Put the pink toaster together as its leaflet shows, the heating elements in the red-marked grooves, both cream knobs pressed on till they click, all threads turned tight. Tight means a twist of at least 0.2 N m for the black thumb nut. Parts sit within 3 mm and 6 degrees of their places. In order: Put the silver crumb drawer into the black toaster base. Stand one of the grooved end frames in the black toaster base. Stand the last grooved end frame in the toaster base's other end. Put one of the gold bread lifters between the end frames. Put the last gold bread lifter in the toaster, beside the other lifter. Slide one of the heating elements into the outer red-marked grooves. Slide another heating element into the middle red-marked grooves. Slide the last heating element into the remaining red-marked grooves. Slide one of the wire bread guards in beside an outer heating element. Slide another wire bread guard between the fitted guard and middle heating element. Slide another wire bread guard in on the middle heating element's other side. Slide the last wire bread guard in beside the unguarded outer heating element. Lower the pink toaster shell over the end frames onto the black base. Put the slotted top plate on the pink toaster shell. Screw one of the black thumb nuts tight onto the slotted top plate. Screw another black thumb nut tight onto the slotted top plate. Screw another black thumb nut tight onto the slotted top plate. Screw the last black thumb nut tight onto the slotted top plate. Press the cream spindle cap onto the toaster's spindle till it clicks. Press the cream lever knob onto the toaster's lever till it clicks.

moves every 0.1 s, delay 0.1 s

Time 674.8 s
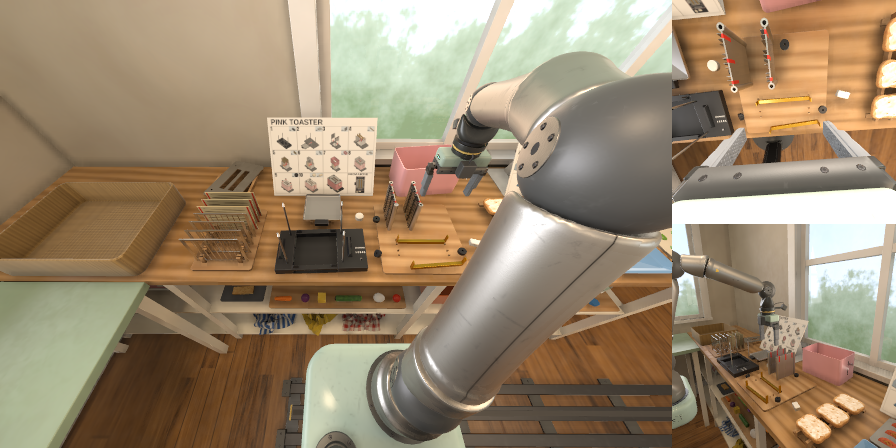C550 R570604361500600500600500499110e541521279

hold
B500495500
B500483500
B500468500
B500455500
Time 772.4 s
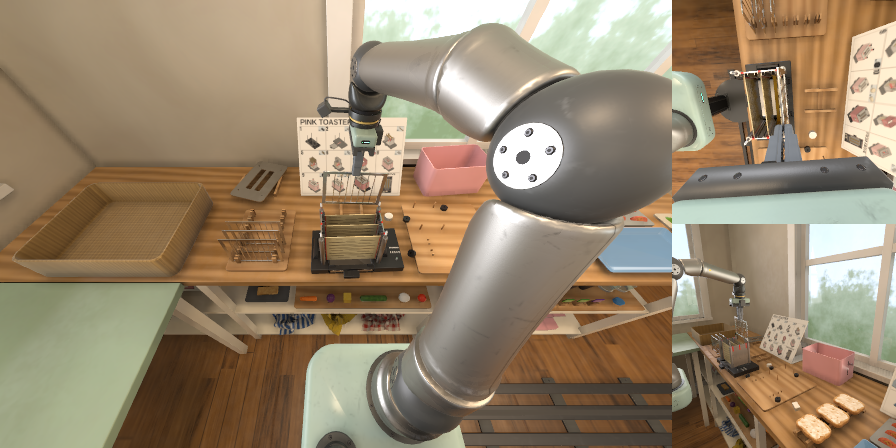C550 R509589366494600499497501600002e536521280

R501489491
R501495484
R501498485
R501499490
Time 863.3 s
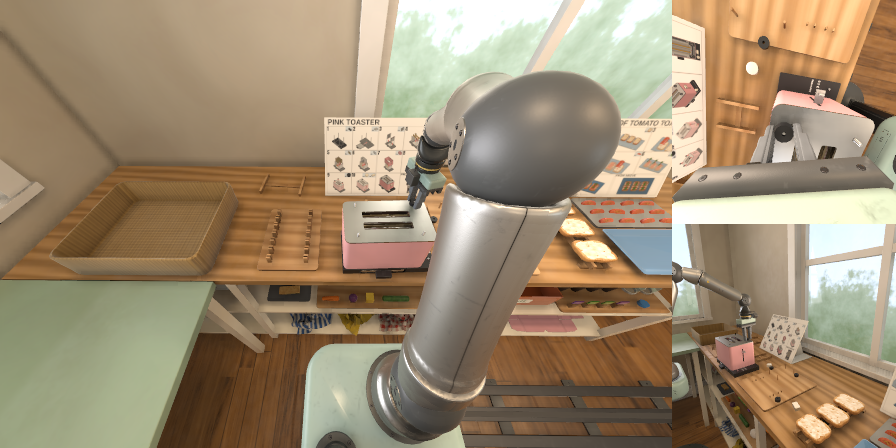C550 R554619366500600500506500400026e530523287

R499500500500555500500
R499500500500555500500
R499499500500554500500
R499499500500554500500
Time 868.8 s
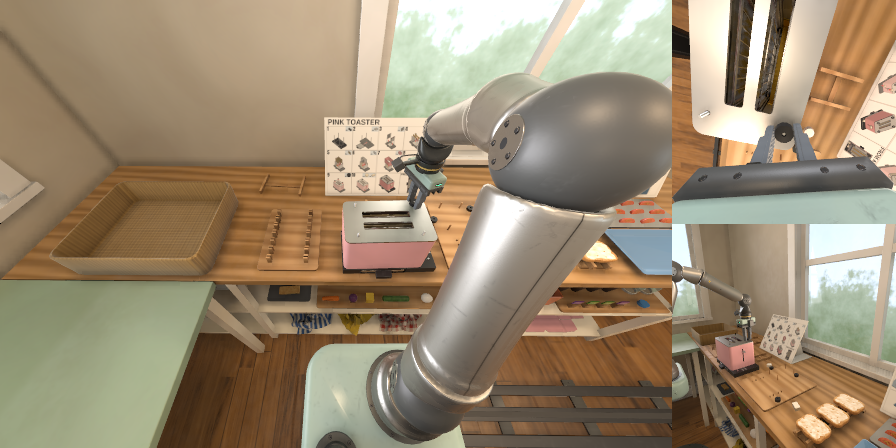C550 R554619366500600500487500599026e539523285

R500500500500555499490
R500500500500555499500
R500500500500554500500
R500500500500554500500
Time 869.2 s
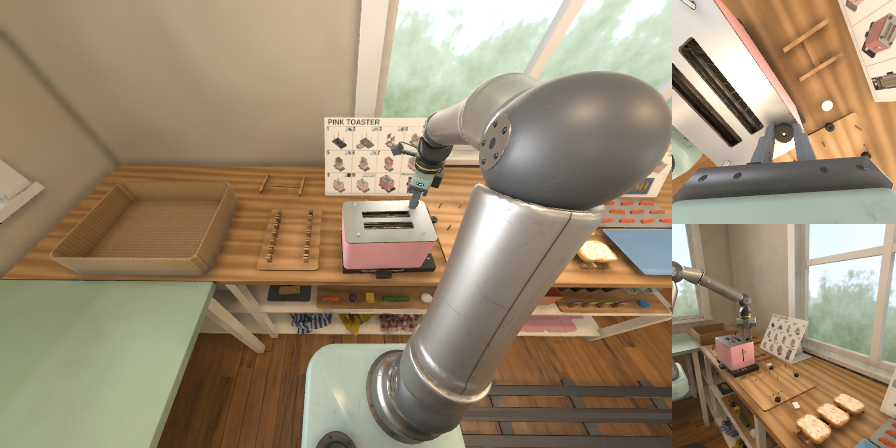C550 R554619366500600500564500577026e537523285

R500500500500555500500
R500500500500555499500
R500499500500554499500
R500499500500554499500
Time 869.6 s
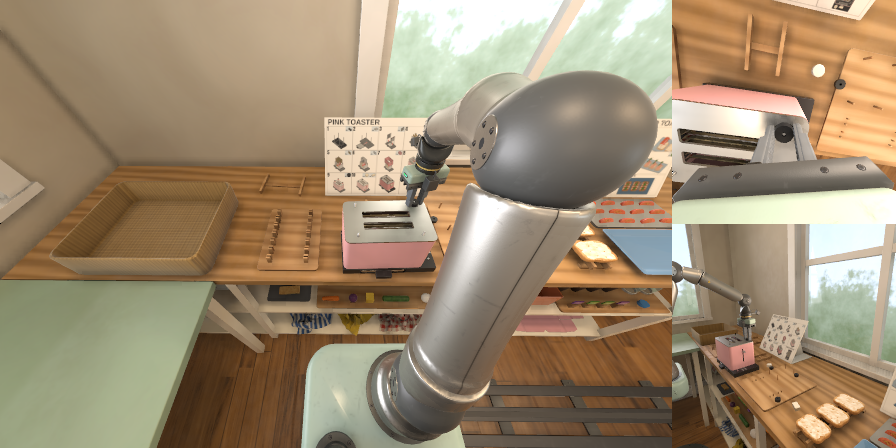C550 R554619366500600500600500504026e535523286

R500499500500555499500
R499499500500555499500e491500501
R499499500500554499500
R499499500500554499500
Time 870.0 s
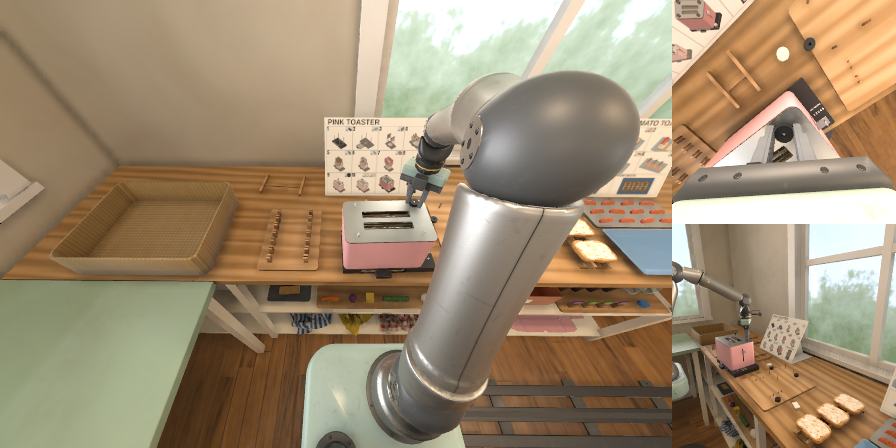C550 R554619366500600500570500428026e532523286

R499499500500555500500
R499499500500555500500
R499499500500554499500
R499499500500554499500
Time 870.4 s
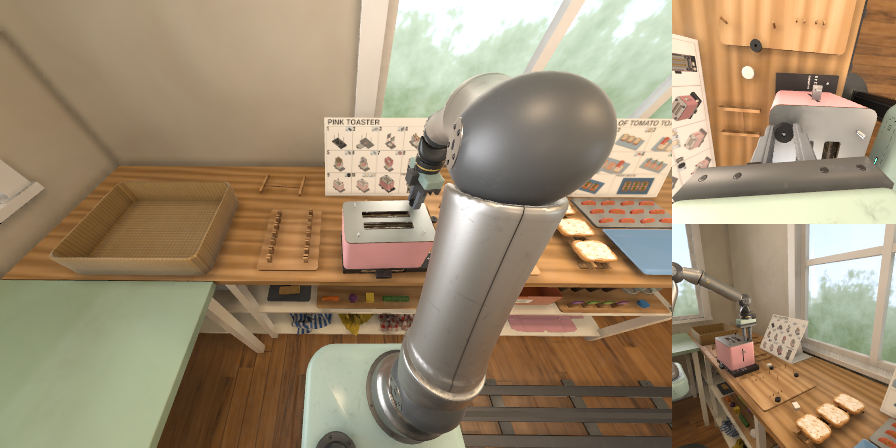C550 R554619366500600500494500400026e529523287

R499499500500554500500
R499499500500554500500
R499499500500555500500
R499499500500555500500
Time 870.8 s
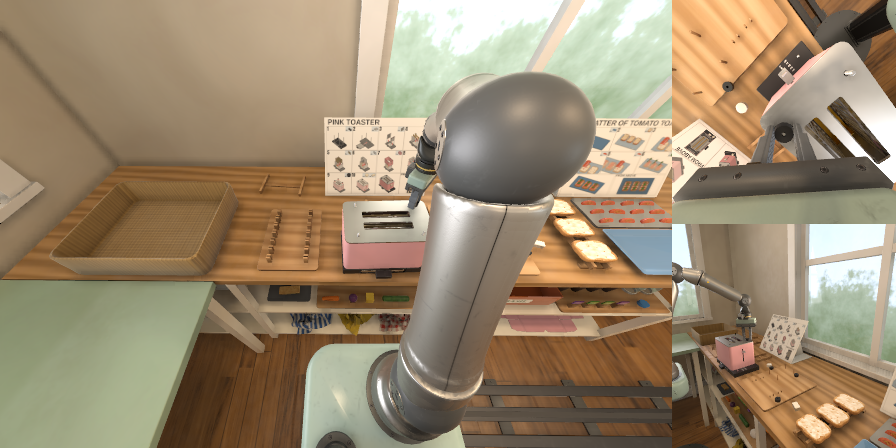C550 R554619365500600500422500437025e527524288

R499499500500552500500
R499499500500541500500
R499499501500528500500
R500499501500514500500
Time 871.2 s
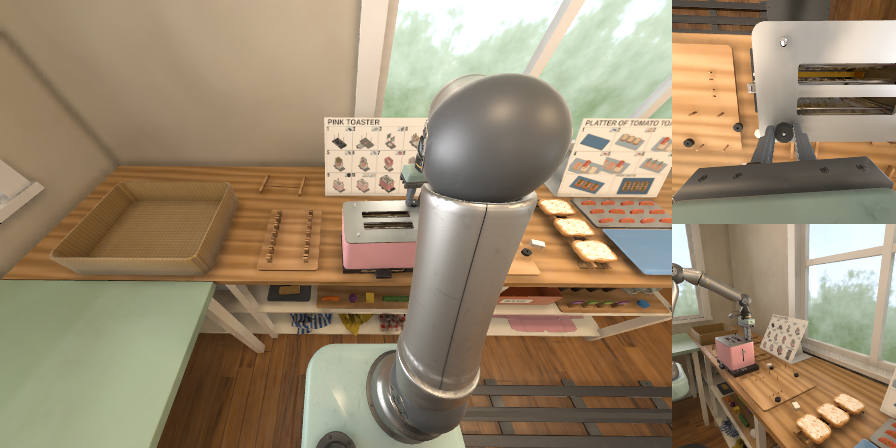C550 R554619365500600500400500502025e524524288

hold
hold
R499499500500484500510
R499499501500466500508
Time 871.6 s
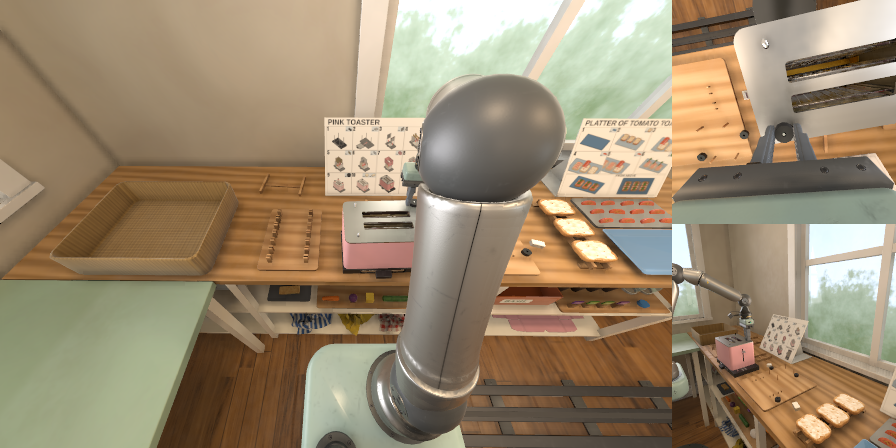C550 R554619366500600499400500506025e525524288

R500499500500454500500
R501500500500448500500
R500500500500446500500
R500500500500446500500
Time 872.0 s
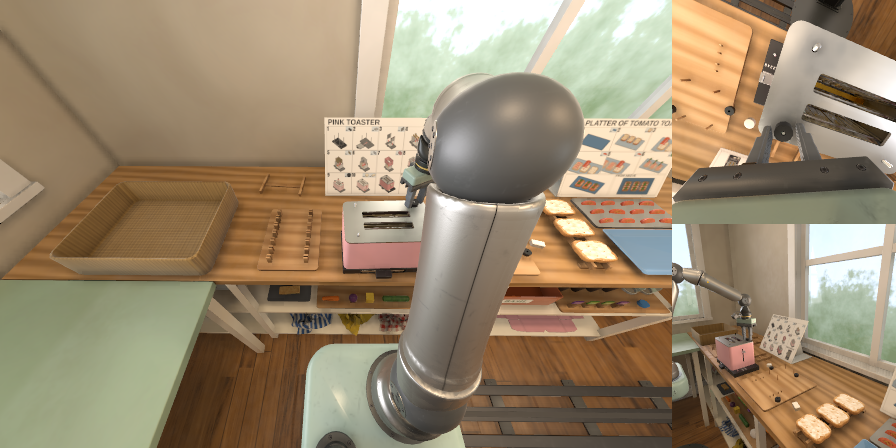C550 R554619366500600500420500439033e528523287

R500500499500446501500
R500500500500446501500
R500500500500445500500
R500500500500445500500
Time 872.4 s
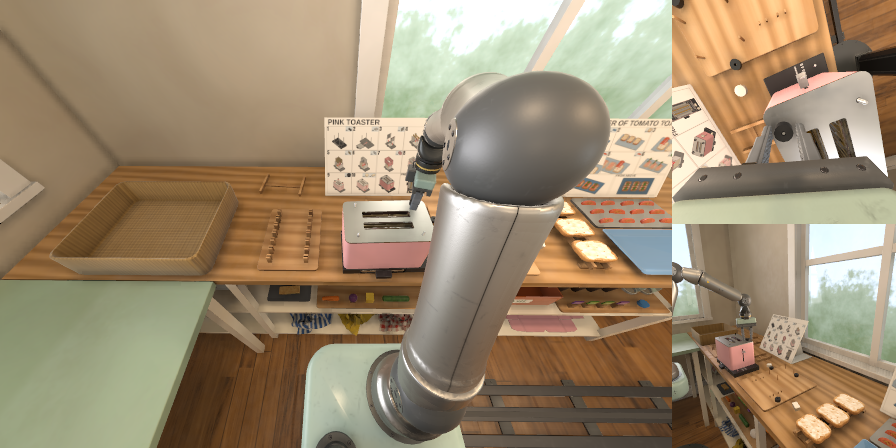C550 R554619366500600500491500400033e530523286

R501500500500446500500
R501500500500446500500
R500500500500446500500
R500500500500446500500
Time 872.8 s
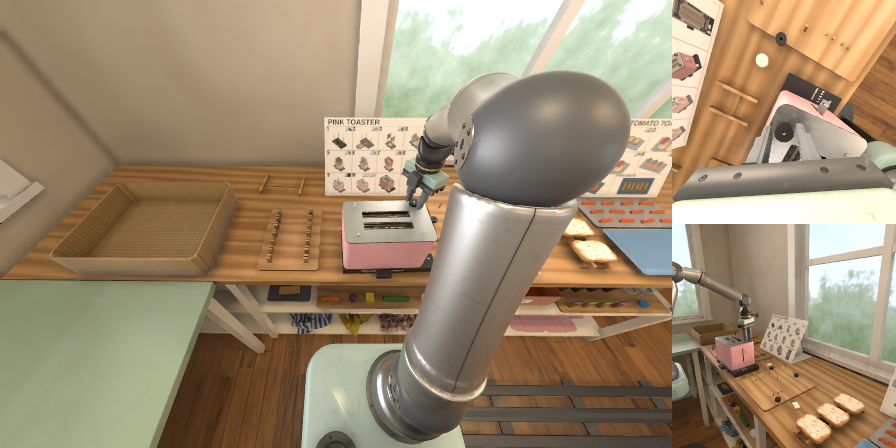C550 R554619366500600500568500427033e533523286

R500500500499445500500
R500500500499445500500
R500500500500445500500
R500500500500446500500
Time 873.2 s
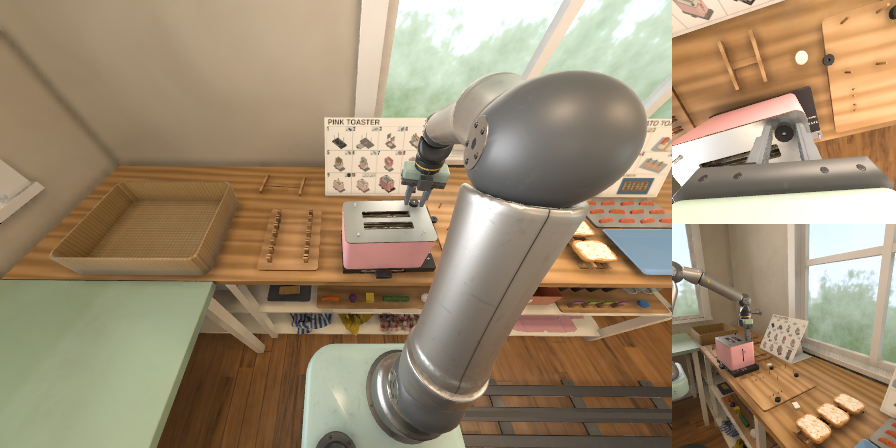C550 R554619366500600500600500501033e535523285

R500500500500446500500
R500500500500446501500
R500500500500445500500
R500500500500445500500
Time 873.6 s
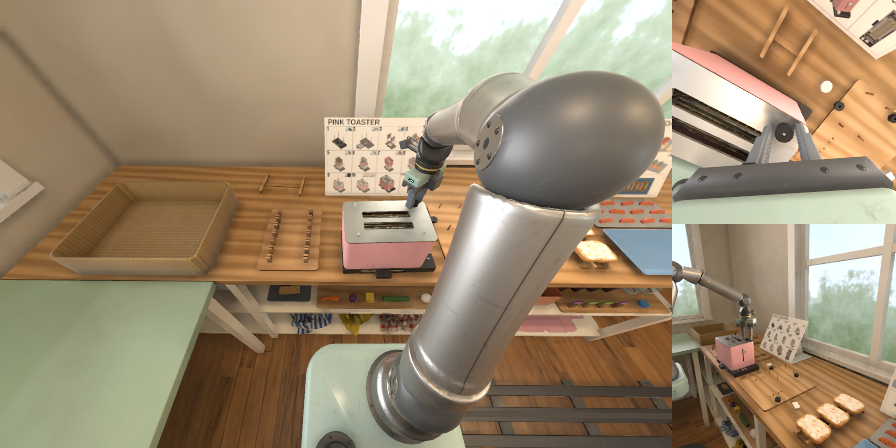C550 R554619366500600500567500575033e537523285

R500500500500445500500
R500500500500447500500
R499500500500453500500
R500500500500461500500
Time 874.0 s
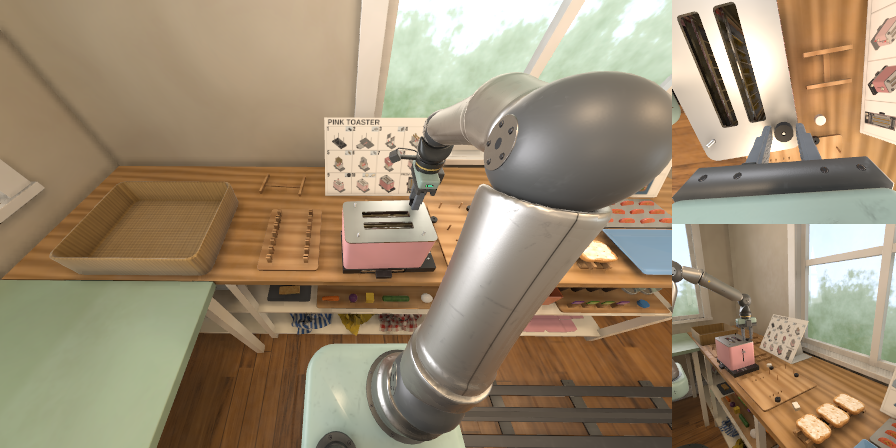C550 R554619366500600500491500600033e539523285

R501500500500478500500
R500500500500493500500
hold
hold
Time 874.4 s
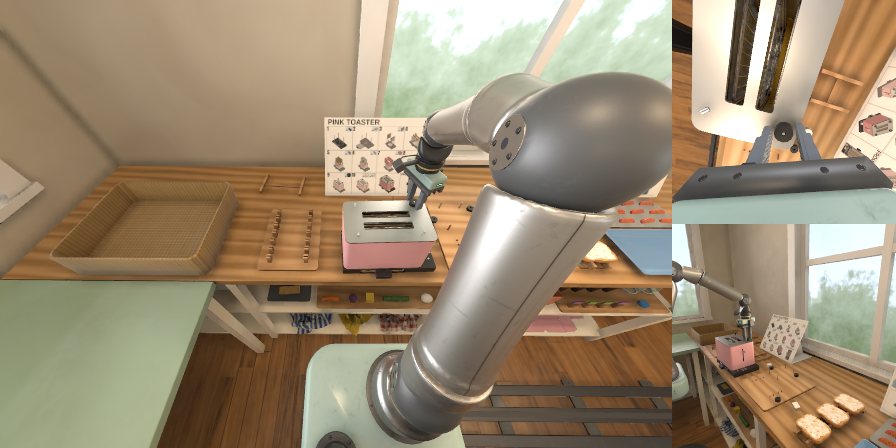C550 R554619366500600500464500593033e539523285

R500500500500513500485
R500500500500528500500
R500500500500540500500
R500500500500549500500
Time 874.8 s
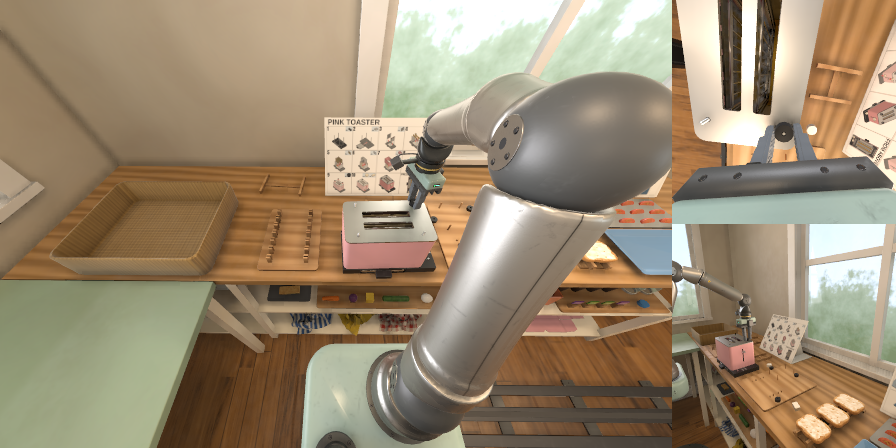C550 R554619366500600500491500600026e538523285

R500500500500554500500
R500500500500555500500
R500500500500555500490
R500500500500554500500
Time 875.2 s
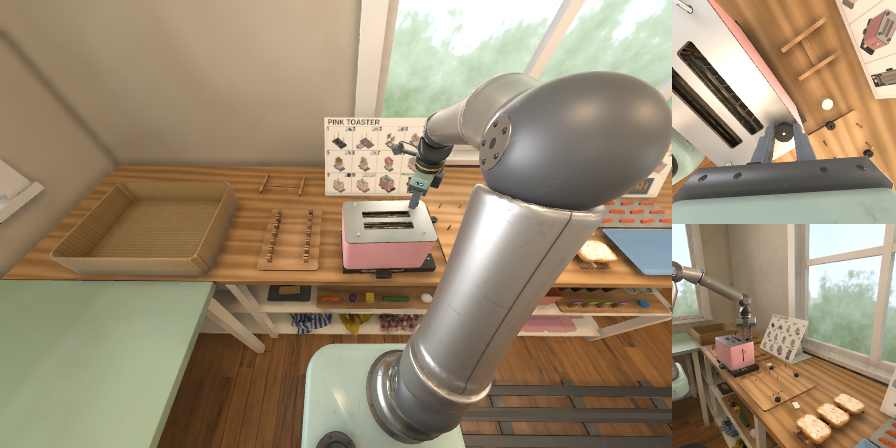C550 R554619366500600500567500574026e537523285

R500500500500554500500
R500500500500555499500
R500500500500555499500
R500500500500554500500
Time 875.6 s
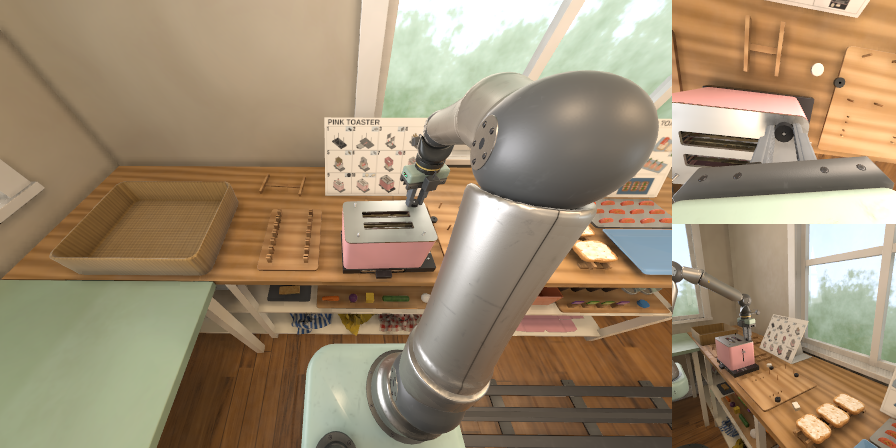C550 R554619366500600500600500501026e535523286

R500500500500555499500
R499500500500555499500e491500502
R499500500500554500500
R499500500500554500500
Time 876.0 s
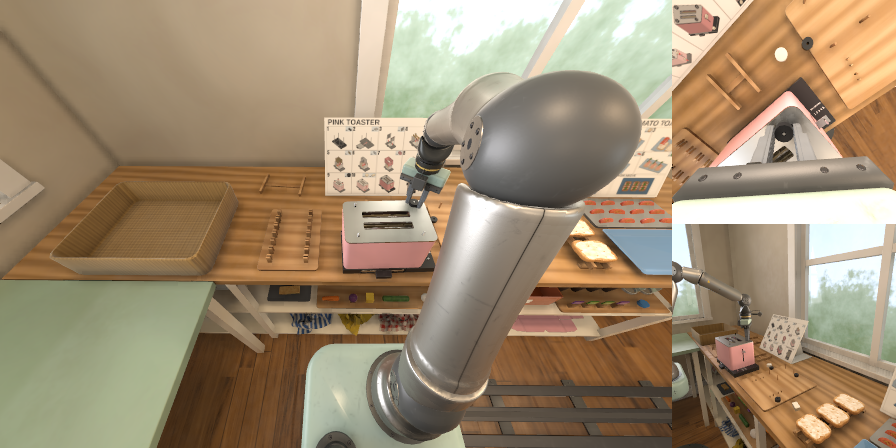C550 R554619366500600500568500426026e532523286

R499500500500555500500
R499500500500555500500
R499500500500555500500
R499500500500554500500
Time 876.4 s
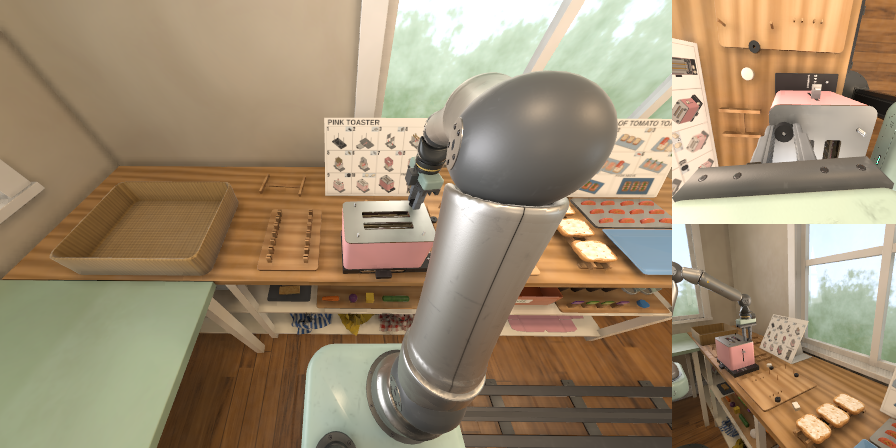C550 R554619366500600500490500400026e529523287

R499500500500554500500
R499500500500553500500
R499500500500545500500
R499500500500535500500
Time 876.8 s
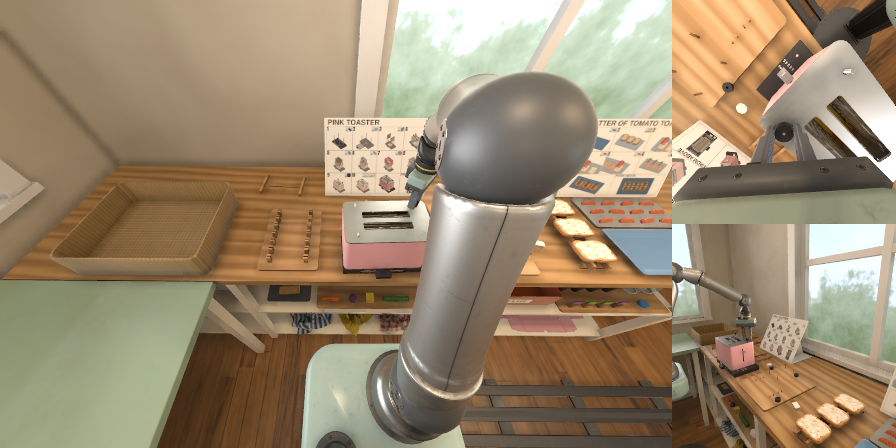C550 R554619366500600500423500436026e527523287

R500500500500520500500
R500500499499507500500
R500500499499502500500
hold
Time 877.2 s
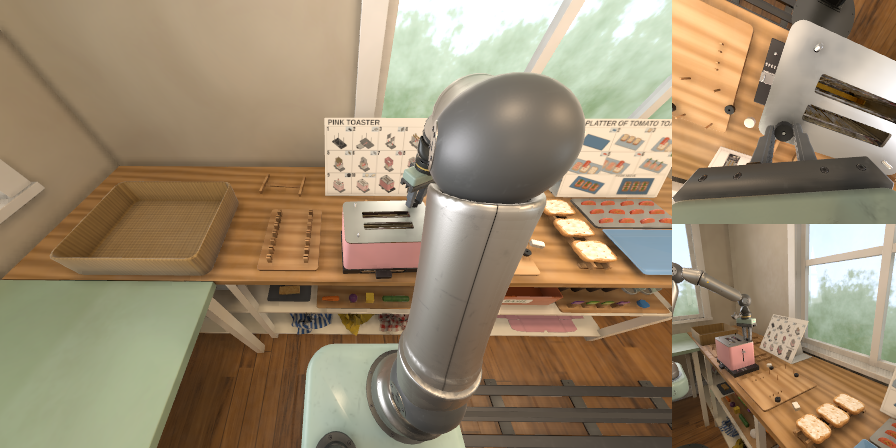C550 R554619366500600500410500456026e526524288

R500500499500501500510
R500500499500501500508
R500498500
R500492501
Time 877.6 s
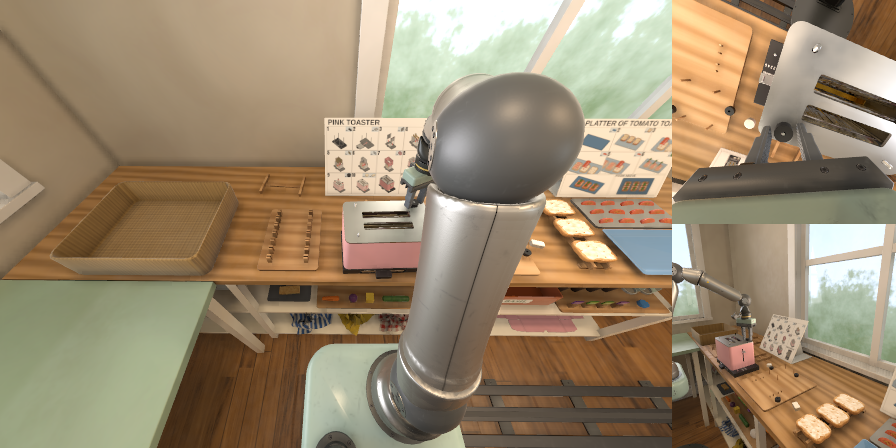C550 R554619365500600500410500457034e527524288

R500486501500499500500
R502482501500494500500
R505481503500488500504
R510486505500478500500
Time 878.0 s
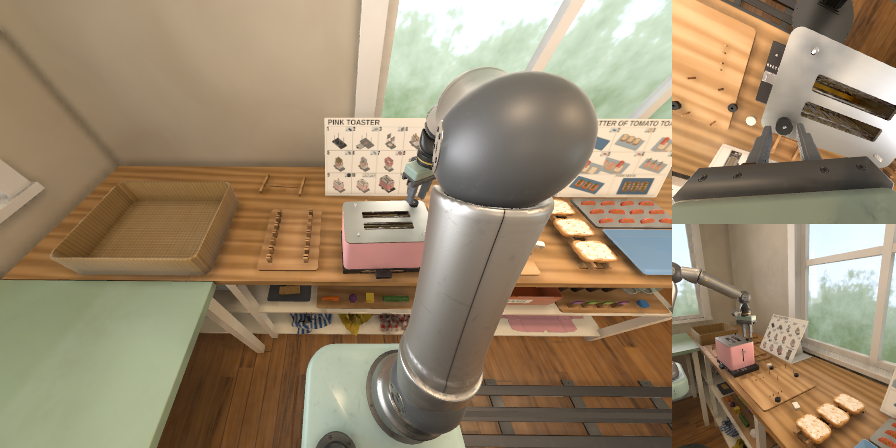C550 R555612366500600500412500452034e527523285

R514493508500470500500
R516499509500466500500
R516501509499464500500
R516503509499463500500
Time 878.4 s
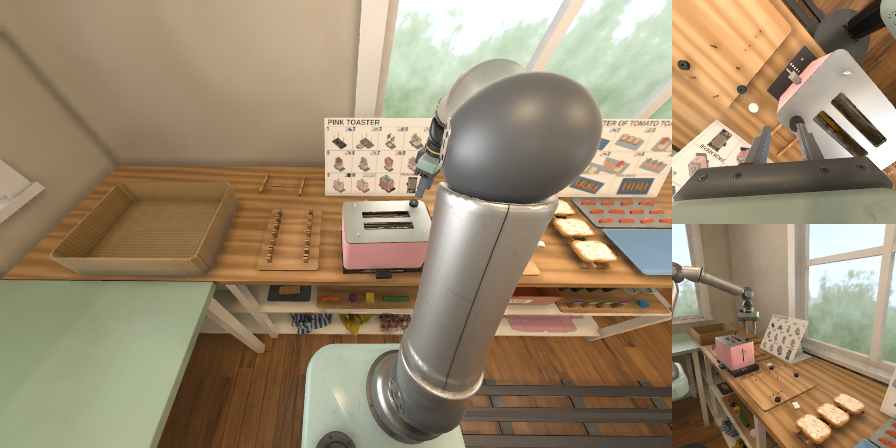C550 R561610369500600500443500418038e530524290

R516506509500463501500
R516508509500464501500
R516509509500464500500
R516511509501464500500
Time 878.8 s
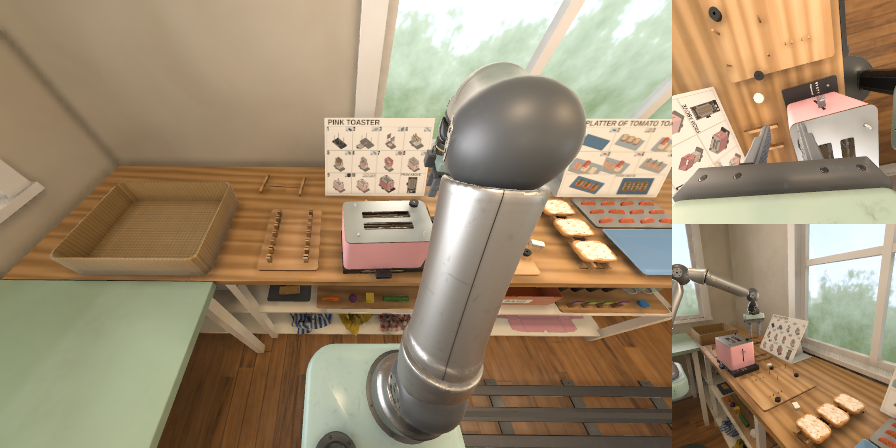C550 R568612373500600499496499400038e534527295

R516513508501464500500
R516516509500463500500
R516519509500463500500
R516523509500464500500
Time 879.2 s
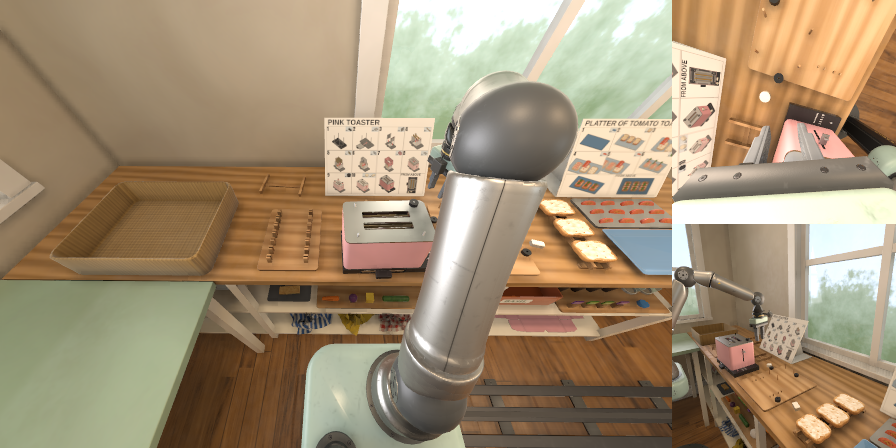C550 R575619377500600500550500413038e540530301

R516525509500464500500
R516527509500464500500
R516528508500464500500
R515527508500466500500
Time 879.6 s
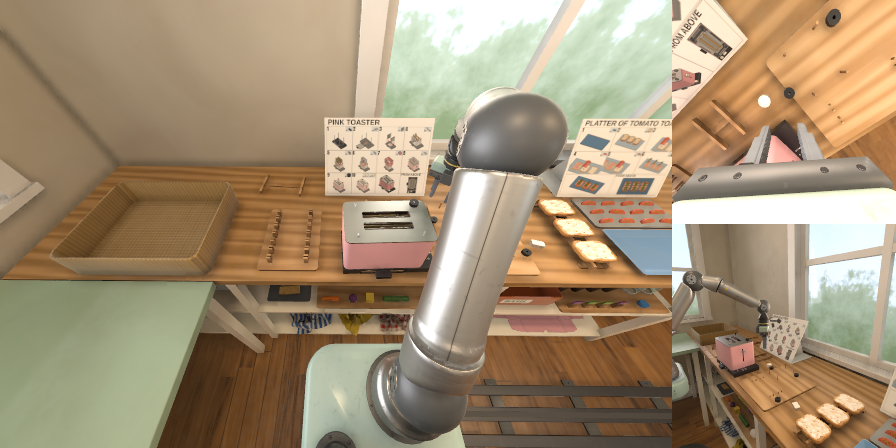C550 R582630381500600499588500452038e547535308

R513526508501469500500
R510526506501475500500
R507524504500483500500
R504519502500491500500
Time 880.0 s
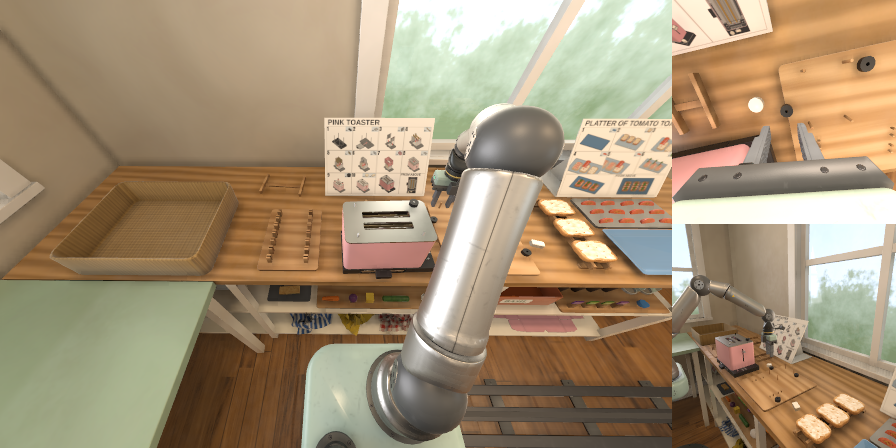C550 R588642384500600500600500493038e553541313

R502513501
R501506500
hold
hold
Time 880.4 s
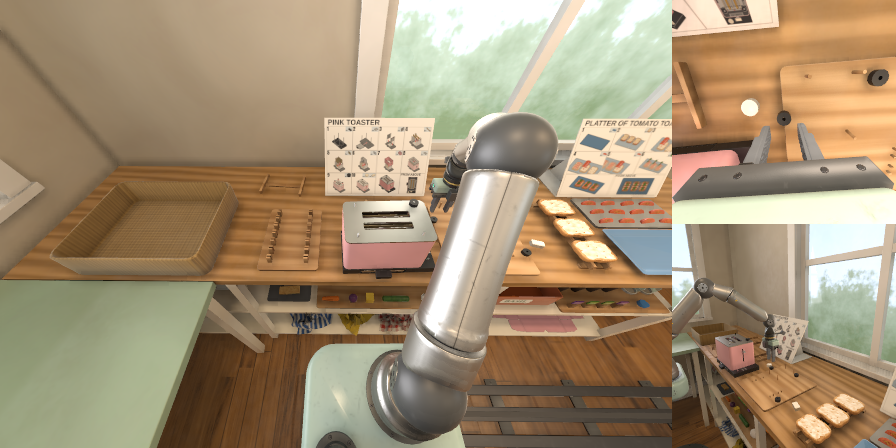C550 R588647384500600500600500498038e554542314

hold
R500507500
R500515500
R500524500
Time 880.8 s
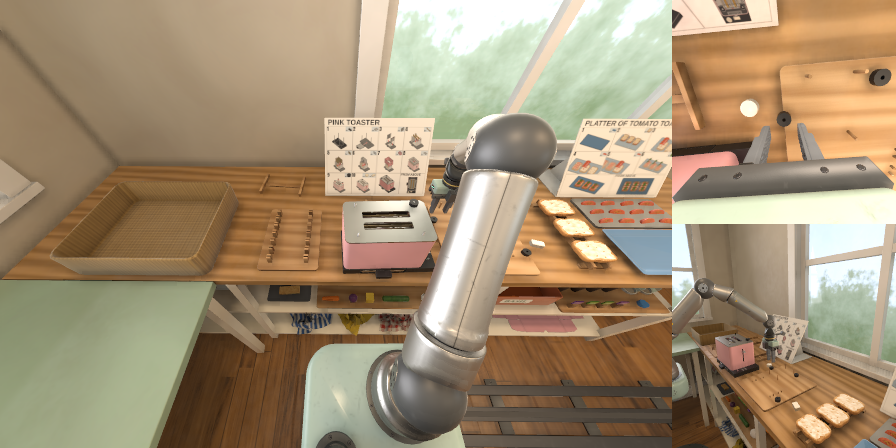C550 R588650384500600500600500498038e554543315

R500528499
R500523499
R500514500
R500508500
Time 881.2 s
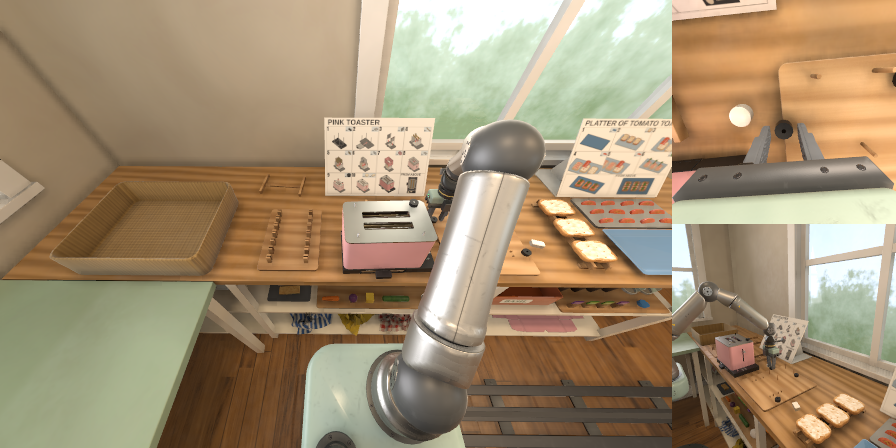C550 R589659384500600500600500498038e556547319

R500504500
R500501500
R500500500500499500481
R500501500
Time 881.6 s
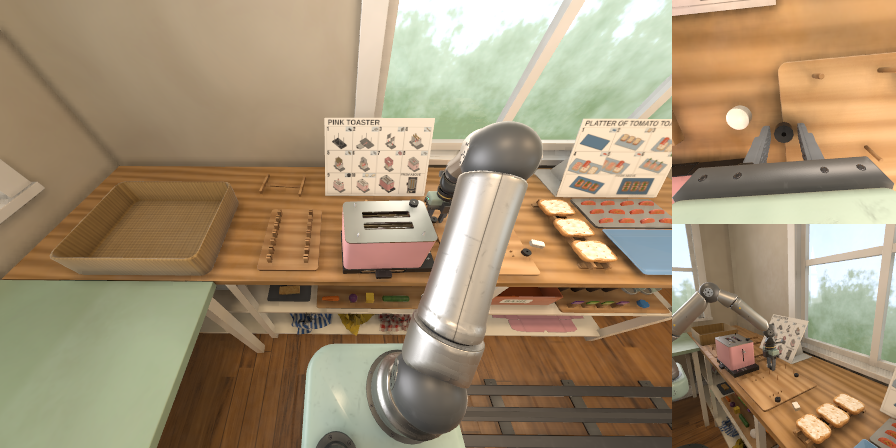C550 R589661384500600500600500498024e556548319

hold
hold
R500501500500500500492
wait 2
R500494500
R499485500
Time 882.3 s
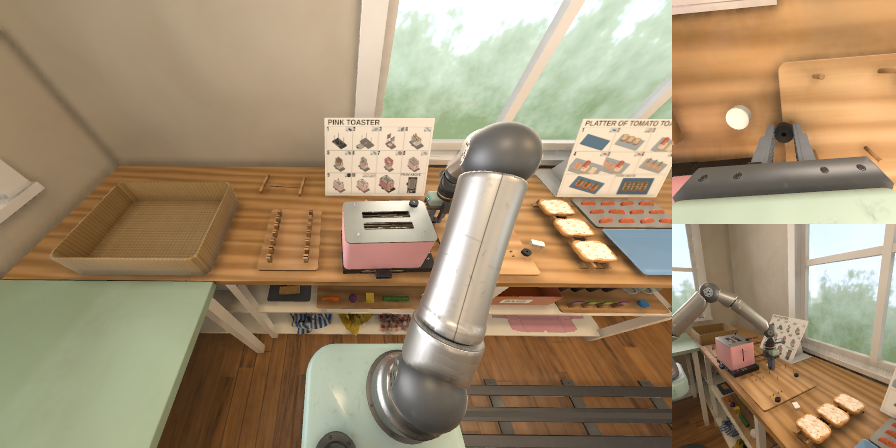C550 R589660384500600500600500499024e556547319

R496472501500496500500
R491463500500490500500
R483459500500482500500
R476461500500474500500
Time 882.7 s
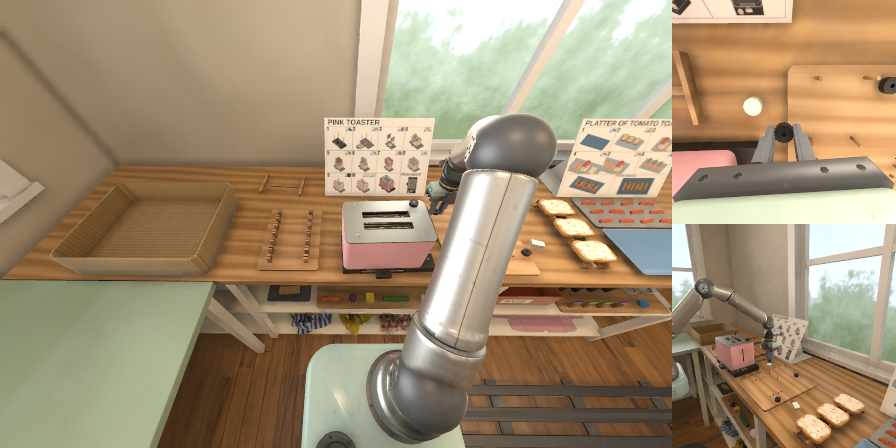C550 R584645384500600500599500514024e553540313

R471467501500468500500
R469472500500465500500
R468475500499464500500
R467476499499464500500
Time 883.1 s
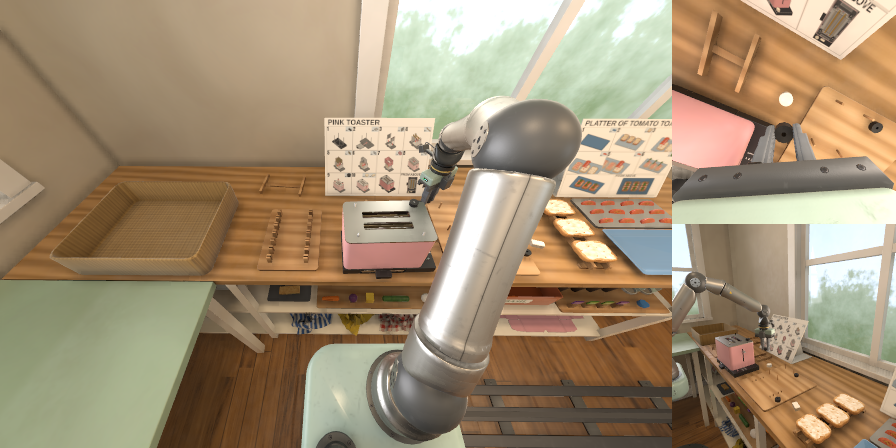C550 R571632384500600500579500562024e549534305

R468477499500464500500
R468478497500464500500
R468480496500464500500
R468481496500464501500
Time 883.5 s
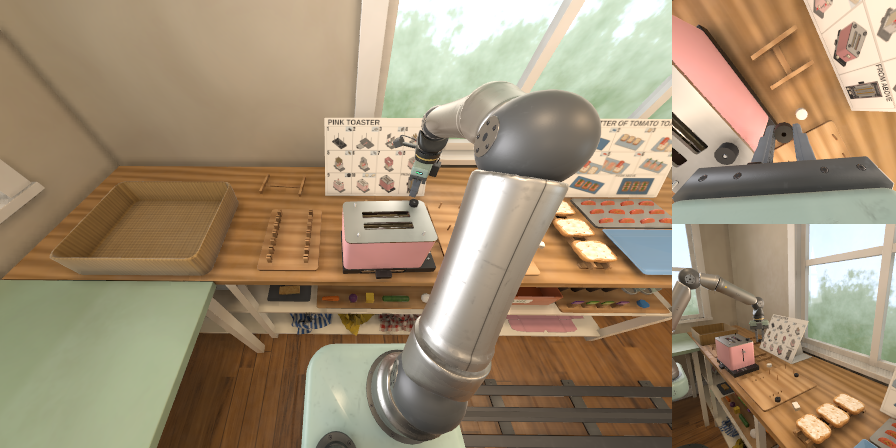C550 R556622383501600500534500594024e546530300

R469482495499464501500
R470484494499464500500
R469485492500464500500
R469487491500464500500
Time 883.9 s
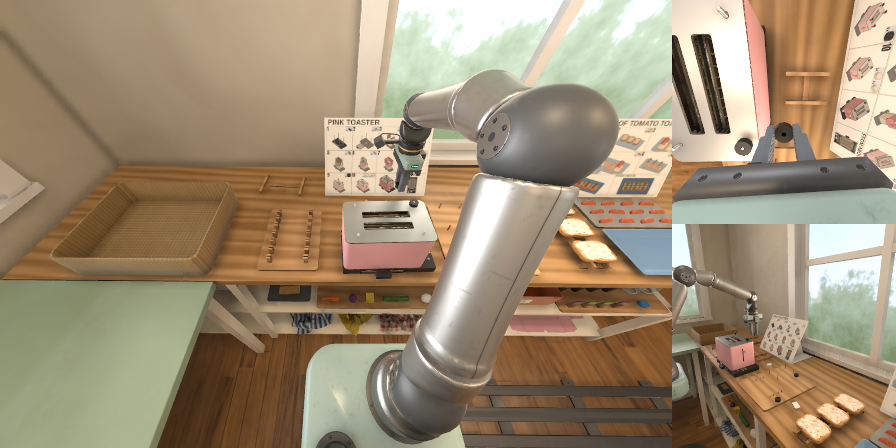C550 R543615381501600500479500598024e543527295

R470489490500464500500
R471492488500464501500
R471494486500465501500
R471495485500464500500
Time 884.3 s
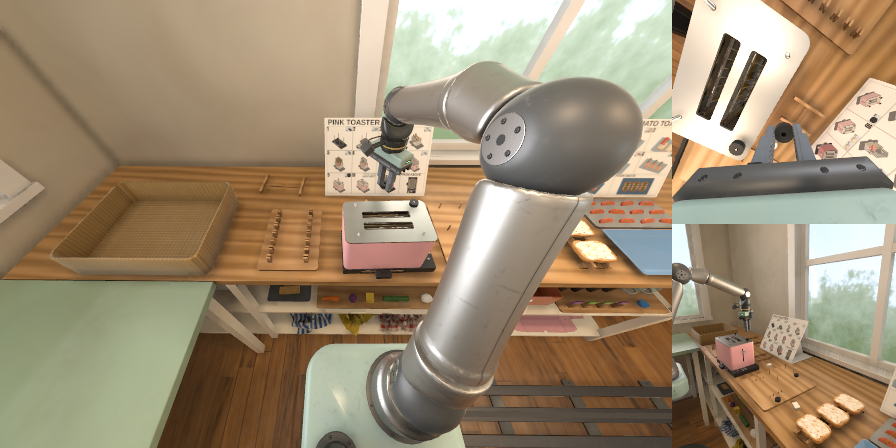C550 R529611376500600500431500572024e541525290

R471496484499464500500
R472497484499465500500
R474498484500466500500
R475499485500468501500
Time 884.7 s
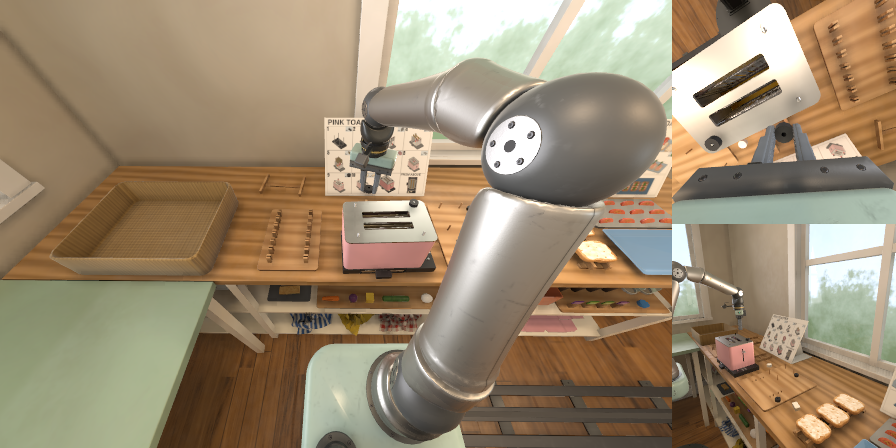C550 R517609369501600500403501526024e538523285

R480504488500474501500
R485509492500481500500
R492511495500489500500
R497511498
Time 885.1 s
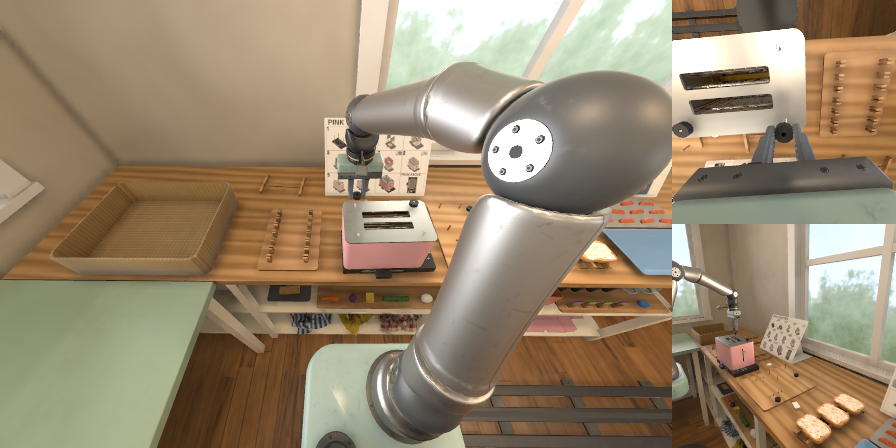C550 R510612365501600500400501495024e537522284

hold
R500502501
R500500500500500500500
hold
R500500500
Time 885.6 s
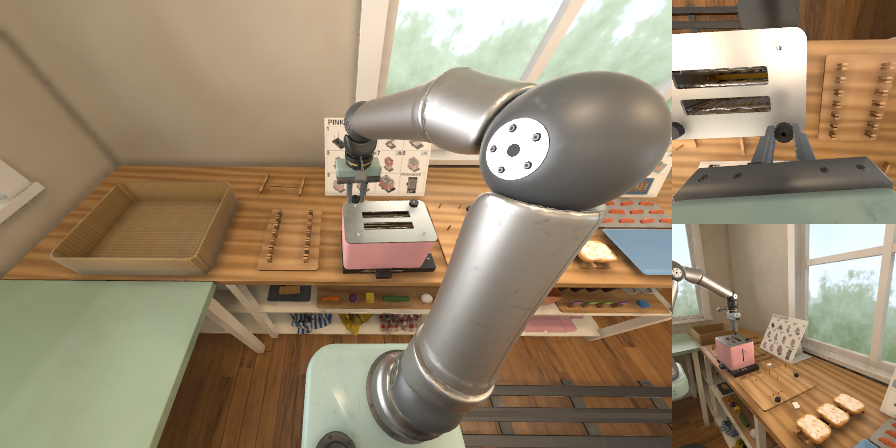C550 R510614365500600500400500495024e537523285

R500503501
R500506501
R500508500
R500508500
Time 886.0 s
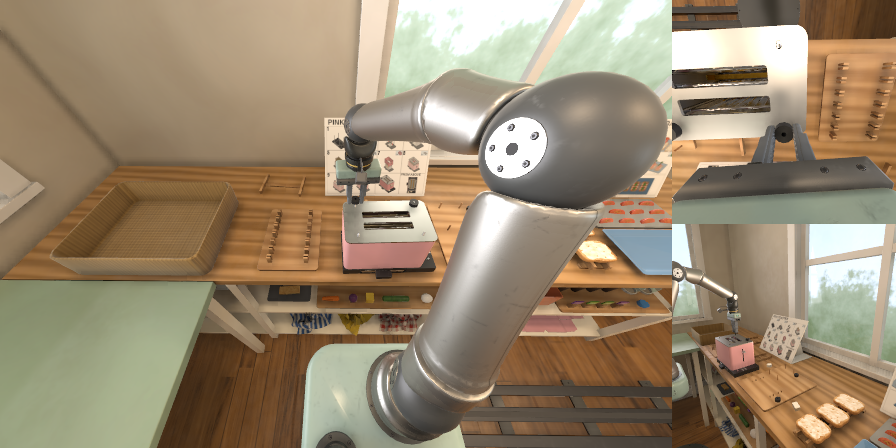C550 R510616365500600500400500495024e537523286

R500509500
R499509500
hold
hold
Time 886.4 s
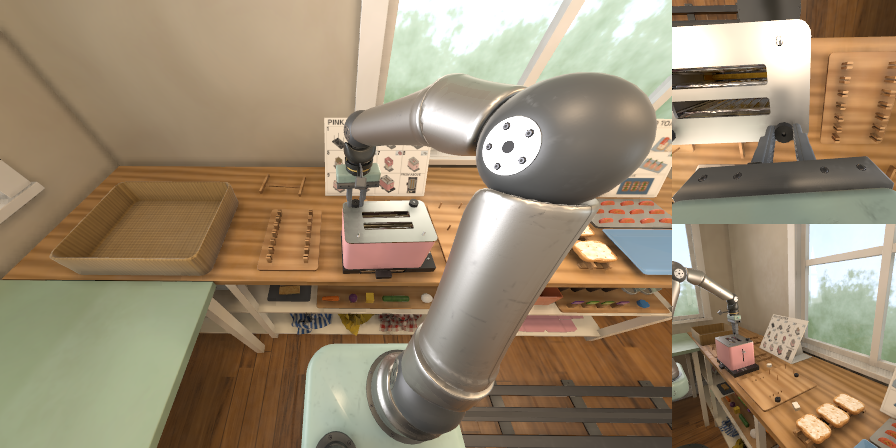C550 R510619365501600500400501495024e538524287

R499501499500513501500
R499501499500528501500
R499501499500541500500
R499501499500550500500
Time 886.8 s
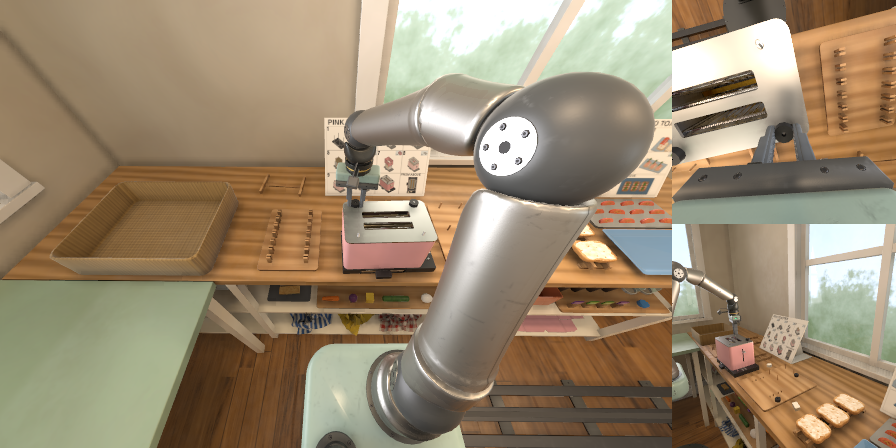C550 R510619365501600500405501532024e536523287

R499501499500554501500
R499501500500555500500
R499501500500555500500
R499501500500555500500
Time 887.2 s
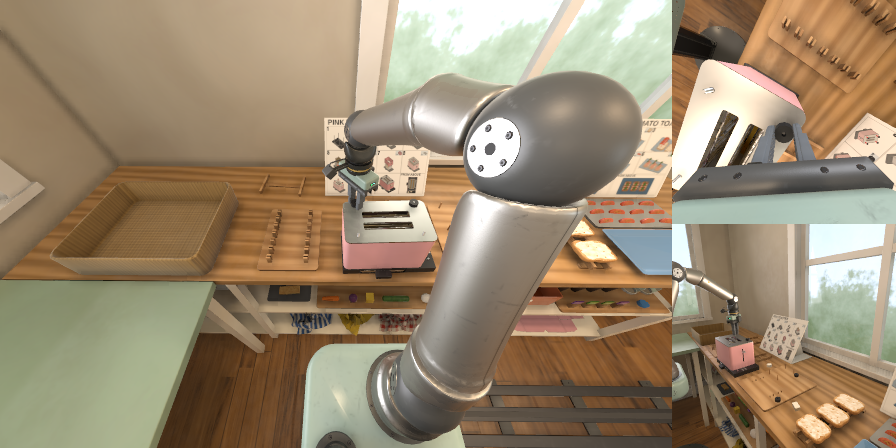C550 R510619365500600500459500591024e534523286

R498501500500555500500
R498501500501556500500
R498501500501556500500
R499501500500555500500
